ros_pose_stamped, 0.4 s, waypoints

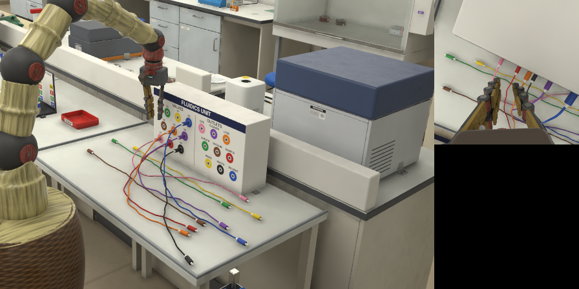R 635 167 188, 5 2 -100, 47 -88 0, 25. Base. Camera -499 -1369 889, 63 67 -39, 74 -67 4
pose: {position: {x: 0.6351, y: 0.1669, z: 0.1879}, orientation: {x: -0.970, y: -0.243, z: -0.029, w: 0.006}}
gripper: {position: 0.0252}
base: {forward: 0.0000, left: 0.0000, turn_left: 0.000}

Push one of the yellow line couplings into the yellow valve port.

pose: {position: {x: 0.6117, y: 0.2153, z: 0.1379}, orientation: {x: -0.878, y: -0.478, z: -0.023, w: 0.010}}
base: {forward: 0.0005, left: -0.0002, turn_left: 0.000}
